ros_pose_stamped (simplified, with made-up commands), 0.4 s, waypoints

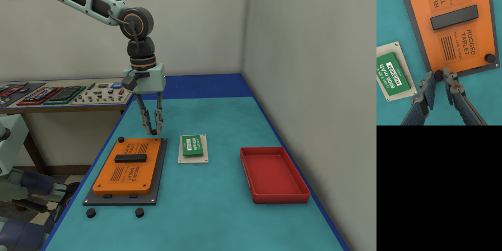R 530 -204 74, 1 0 -100, -92 40 -1, 17. Base. Camera 435 -750 400, 30 80 -52, 93 -38 -4
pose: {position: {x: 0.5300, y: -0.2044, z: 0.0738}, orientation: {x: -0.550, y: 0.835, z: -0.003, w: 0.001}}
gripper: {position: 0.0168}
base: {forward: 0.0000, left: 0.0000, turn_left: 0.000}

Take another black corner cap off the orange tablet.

pose: {position: {x: 0.5397, y: -0.1832, z: 0.0722}, orientation: {x: -0.550, y: 0.835, z: -0.004, w: 0.000}}
gripper: {position: 0.0061}
base: {forward: 0.0001, left: 0.0000, turn_left: 0.000}
